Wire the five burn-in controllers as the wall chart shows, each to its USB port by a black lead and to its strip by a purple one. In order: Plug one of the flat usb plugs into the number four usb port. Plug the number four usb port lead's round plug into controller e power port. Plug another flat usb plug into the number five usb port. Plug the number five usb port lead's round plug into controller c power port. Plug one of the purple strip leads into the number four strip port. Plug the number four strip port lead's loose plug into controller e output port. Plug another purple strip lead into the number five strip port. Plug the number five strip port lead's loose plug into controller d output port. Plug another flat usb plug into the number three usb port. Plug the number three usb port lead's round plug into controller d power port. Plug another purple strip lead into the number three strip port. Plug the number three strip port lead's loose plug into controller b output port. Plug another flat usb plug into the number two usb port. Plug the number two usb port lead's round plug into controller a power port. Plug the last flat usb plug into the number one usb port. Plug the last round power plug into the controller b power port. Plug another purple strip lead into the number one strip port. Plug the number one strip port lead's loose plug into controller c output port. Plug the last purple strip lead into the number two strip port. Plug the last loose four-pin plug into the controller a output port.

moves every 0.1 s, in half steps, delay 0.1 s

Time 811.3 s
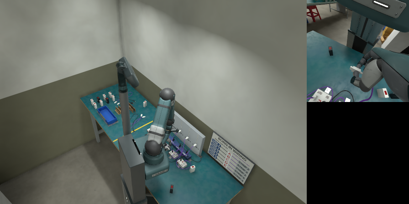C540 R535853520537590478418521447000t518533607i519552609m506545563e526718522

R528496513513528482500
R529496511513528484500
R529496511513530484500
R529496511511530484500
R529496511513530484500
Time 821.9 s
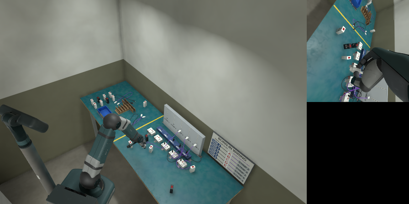C540 R489845518547588487490520597001t517533607i519552609m507545562e446716459

hold
hold
hold
R509500495500502500500
R520500491500504500500
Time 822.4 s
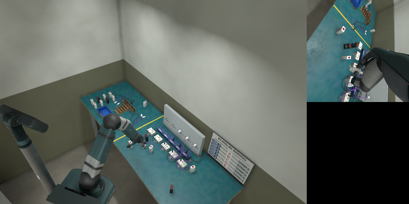C540 R489844518547588487490520598001t517533607i519552609m507545562e446716458

R539500484500510500500
R555500475500514500500
R571498465500516500500
R582498457500520500500
R588500448500522500500
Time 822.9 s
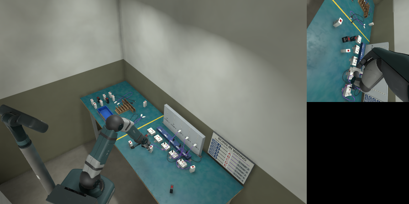C540 R502844512545588482501520598001t517533607i519552609m507545562e452717455

R588500444500520500500t500506496i503486489m500500501
R585500441500520500500t500508495i503485488
R581500440500520498500t500510494i504484487
R570500443500518498500t501512493i504482485
R559498451500514500500t501514492i504481484
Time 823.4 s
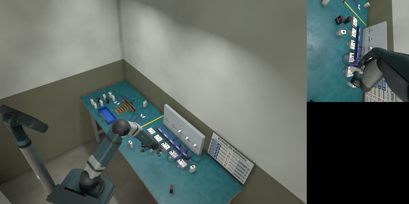C540 R523845497540588474519520596000t517533607i519552609m507545563e461719449

R540498464500510500500t501513492
R525500474500506500500t500511493i504483486
R512500486t500506495i503486489m500500499
Rt500504497i503488491
R502500498500500500500
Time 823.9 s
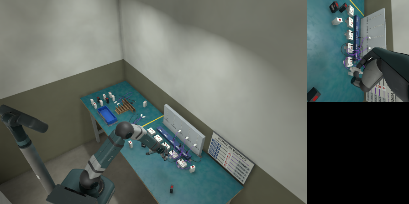C540 R530845490539588471526520595001t517533607i519552609m507545562e464720447

hold
hold
B502500502
B509500506
B519500512
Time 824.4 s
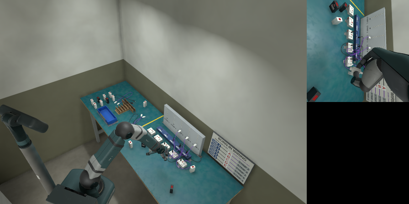C540 R530844491539588471525520595001t517533607i519552609m507545562e464720449

B529500518
B538501523
R500500502 B547501529
B555501534
B560502538
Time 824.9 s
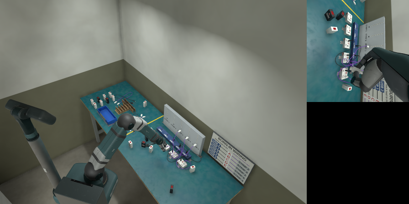C540 R527844519541588475517520597001t518533607i519552609m507545562e465720474

B565502543
R500500502 B569503544
B571503546
B571503546
B570503544
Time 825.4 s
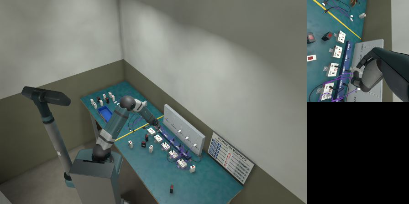C540 R515845571544588482501520598001t518533607i519552609m507545562e461720516

B567503543
B563503541
B557502536
B551502532
B543501527
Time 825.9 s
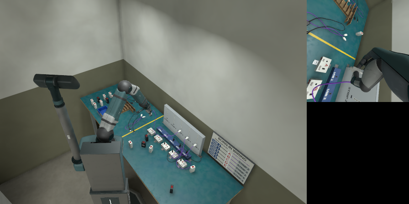C540 R498845613547588488488520597001t518533607i519552609m507545562e454720547

B534501522
B524501515
R501498496 B514501509
hold
hold
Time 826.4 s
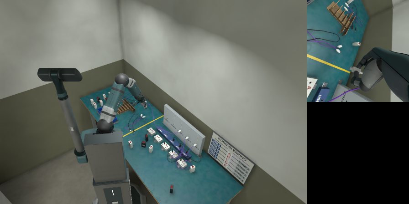C540 R488845634547588491481520596001t518533607i519552609m507545562e448720566

hold
hold
hold
hold
hold
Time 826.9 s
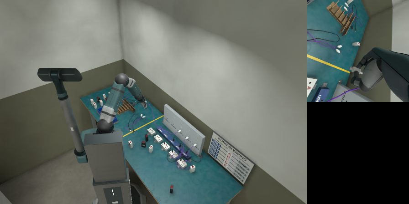C540 R488845634547588491481520596001t518533607i519552609m507545562e448720566

B500500500
hold
R503500496498500500500t499504497i502489492m500500501
R513502484494500501500t499502498i502490493
R525506470488500502500t499501498i502492494
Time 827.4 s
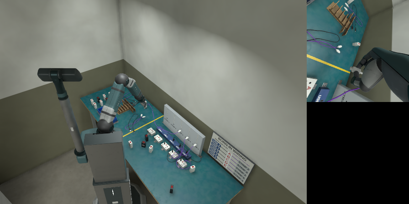C540 R488845633547588490481521596001t518533607i520552609m507545562e448720565

R541510446477500504500
R555514426470500507500t499501498i500494495
R561516415468498509500i500494496m500500501
R559516410468498511500t500502499i500493496
R554516408467496515500i501492495
